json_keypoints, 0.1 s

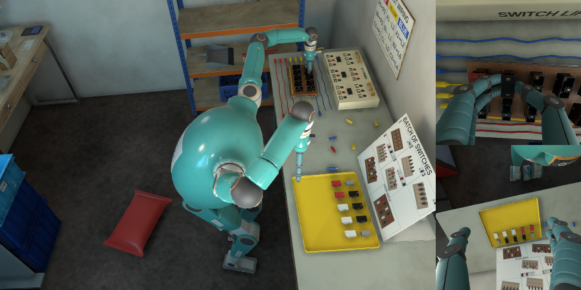R 318 -192 1153, 0 0 -100, 0 100 0, 126, tips 0 -75 146, 12 74 147, -12 74 147. L 358 712 866, 1 5 -100, 11 -99 -5, 16, tips 0 17 144, 12 -17 146, -12 -17 146. Base. Camera 299 -1040 2188, -20 64 -74, 98 17 -12
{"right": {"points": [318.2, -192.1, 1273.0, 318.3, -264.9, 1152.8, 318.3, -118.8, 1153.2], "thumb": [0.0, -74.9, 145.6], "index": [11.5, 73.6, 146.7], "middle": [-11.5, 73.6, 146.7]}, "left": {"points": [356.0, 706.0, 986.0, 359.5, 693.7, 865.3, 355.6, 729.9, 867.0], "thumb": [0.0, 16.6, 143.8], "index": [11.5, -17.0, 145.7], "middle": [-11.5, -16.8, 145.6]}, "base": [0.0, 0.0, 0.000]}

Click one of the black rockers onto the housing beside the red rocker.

{"right": {"points": [319.5, -190.2, 1273.2, 319.5, -263.1, 1153.1, 319.5, -117.0, 1153.2]}, "left": {"points": [357.9, 707.0, 980.0, 359.8, 701.8, 859.7, 357.6, 723.1, 860.6], "thumb": [0.0, -11.4, 128.8], "index": [11.5, 6.0, 135.7], "middle": [-11.5, 6.1, 135.7]}, "base": [0.1, -0.2, 0.000]}
